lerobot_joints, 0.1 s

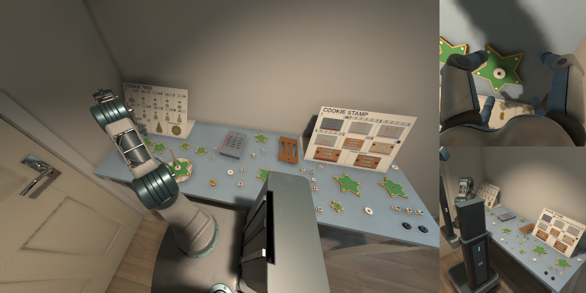R joints 28 11 47 66 0 67 -11, 590 -392 62, 0 0 -100, 88 -48 0, 129, tips 0 -74 158, 74 0 158, 0 74 158, -74 0 158. Torso joints 575. Base. Head -78 50. Camera -44 88 703, 13 -63 -77, -98 -21 0
{"j1.pos": 28.2, "j2.pos": 11.1, "j3.pos": 46.9, "j4.pos": 65.5, "j5.pos": 0.0, "j6.pos": 67.3, "j7.pos": -10.6, "grip.pos": 81, "thumb_x.pos": 0.0, "thumb_y.pos": -74.1, "thumb_z.pos": 157.6, "index_x.pos": 73.5, "index_y.pos": 0.0, "index_z.pos": 157.9, "middle_x.pos": 0.0, "middle_y.pos": 74.1, "middle_z.pos": 157.8, "ring_x.pos": -73.8, "ring_y.pos": 0.0, "ring_z.pos": 157.6, "t1.pos": 575.5, "forward.pos": 0.0, "left.pos": 0.0, "turn_left.pos": 0.0, "pan.pos": -77.9, "tilt.pos": 50.0}

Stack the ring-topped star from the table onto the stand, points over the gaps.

{"j1.pos": 28.1, "j2.pos": 10.4, "j3.pos": 47.5, "j4.pos": 63.2, "j5.pos": 0.0, "j6.pos": 69.0, "j7.pos": -10.8, "grip.pos": 81, "thumb_x.pos": 0.0, "thumb_y.pos": -74.4, "thumb_z.pos": 157.6, "index_x.pos": 74.0, "index_y.pos": 0.0, "index_z.pos": 157.8, "middle_x.pos": 0.0, "middle_y.pos": 74.6, "middle_z.pos": 157.7, "ring_x.pos": -74.3, "ring_y.pos": 0.0, "ring_z.pos": 157.5, "t1.pos": 575.4, "forward.pos": 0.0, "left.pos": 0.0, "turn_left.pos": 0.0, "pan.pos": -77.9, "tilt.pos": 50.0}
